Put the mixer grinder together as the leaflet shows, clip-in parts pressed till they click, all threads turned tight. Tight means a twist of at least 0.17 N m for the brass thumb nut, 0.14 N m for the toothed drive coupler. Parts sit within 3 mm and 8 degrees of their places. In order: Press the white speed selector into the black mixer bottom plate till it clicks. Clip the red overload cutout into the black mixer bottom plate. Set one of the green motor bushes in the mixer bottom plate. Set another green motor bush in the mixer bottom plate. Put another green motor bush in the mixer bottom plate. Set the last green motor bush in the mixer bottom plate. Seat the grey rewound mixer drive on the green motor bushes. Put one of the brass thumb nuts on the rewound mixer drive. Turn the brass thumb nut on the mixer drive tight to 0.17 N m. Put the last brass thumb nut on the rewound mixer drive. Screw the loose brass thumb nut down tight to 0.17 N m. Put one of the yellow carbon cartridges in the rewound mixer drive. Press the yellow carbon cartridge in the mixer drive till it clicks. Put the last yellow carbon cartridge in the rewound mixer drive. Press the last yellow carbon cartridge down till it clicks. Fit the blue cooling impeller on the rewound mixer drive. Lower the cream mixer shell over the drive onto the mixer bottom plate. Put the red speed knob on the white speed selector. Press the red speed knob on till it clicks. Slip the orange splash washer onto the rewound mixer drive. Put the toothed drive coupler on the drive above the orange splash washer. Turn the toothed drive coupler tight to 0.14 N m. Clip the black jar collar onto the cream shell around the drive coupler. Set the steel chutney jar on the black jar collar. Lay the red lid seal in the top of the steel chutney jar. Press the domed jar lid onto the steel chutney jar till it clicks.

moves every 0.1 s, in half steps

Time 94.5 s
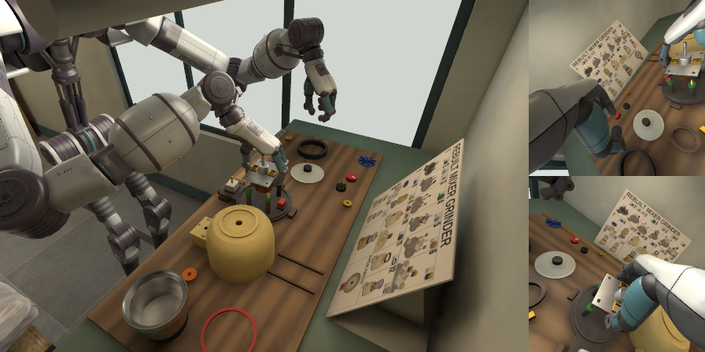C538 R495624410498600501590502456064t522516653i533603654m509598654e384594351 L538605461500600500449500586013t524465633i526418636m509445592e465608560

R499530502e490510501
R499518502e495508502
R500500500e498500499
hold
hold
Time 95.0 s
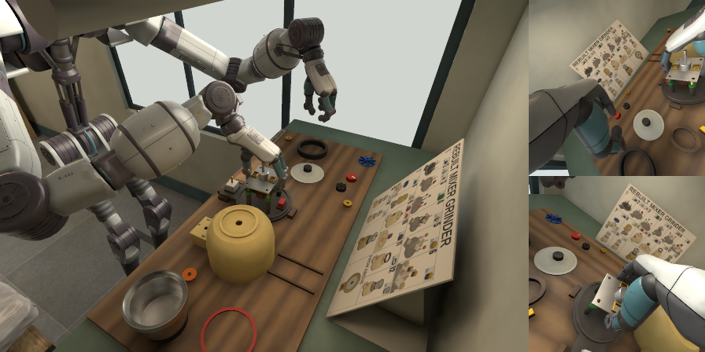C538 R495628411498600501590502456064t522516653i533603654m509598654e383596351 L538605461500600500449500586013t524465633i526418636m509445592e465608560

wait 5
R497492501
hold
hold
hold
R499492502499498502500
R499494502
R499498502t500518498i500490500
R499500502
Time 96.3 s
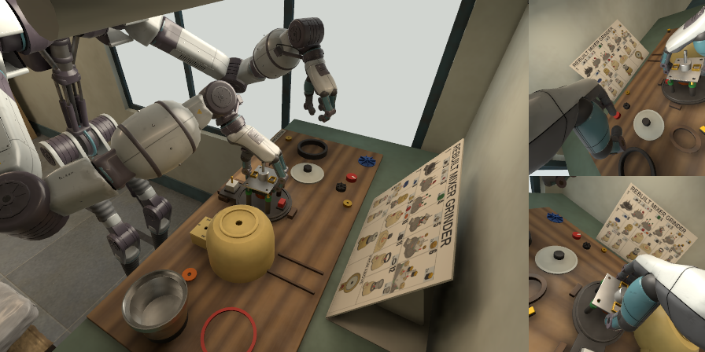C538 R495629411497600501590503457064t522516653i533603654m509598654e383596351 L539605461500600500449500586013t524465633i526418636m509445592e465608560

R497502501
R498502499
R498502499
hold
hold
R500494500
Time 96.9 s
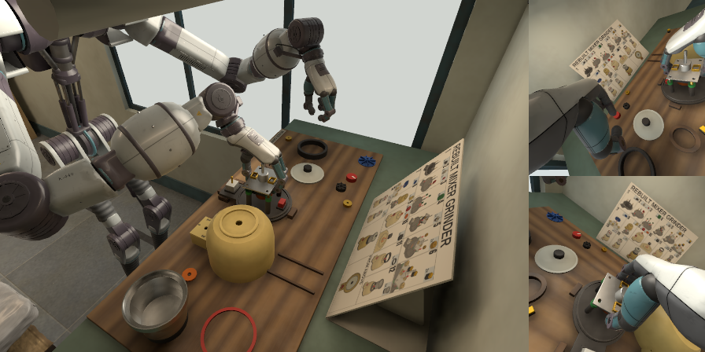C538 R495630411498600501590503457063t521517653i534602654m509597654e383597351 L538605461500600500449500586013t524465633i526418636m509445592e465608560

R499486502
R499480502
R500476500
hold
R500488500
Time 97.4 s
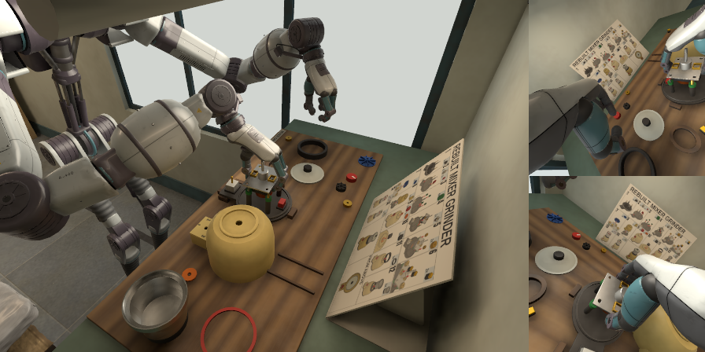C538 R495627411497600501590503457063t521516653i534602654m509598654e383596351 L539605461500600500449500586013t524465633i526418636m509445592e465608560

hold
hold
hold
R499496502497502501500
R501498503495502504500
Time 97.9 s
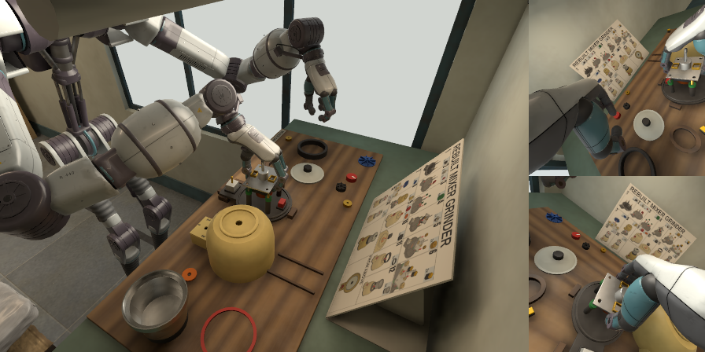C538 R495628411497600500590503456063t521516653i534602654m509598654e383596351 L538605461500600500449500586013t524465633i526418636m509445592e465608560

R501502503t502518498
R500502500
R498506499
R498504499
R497502501
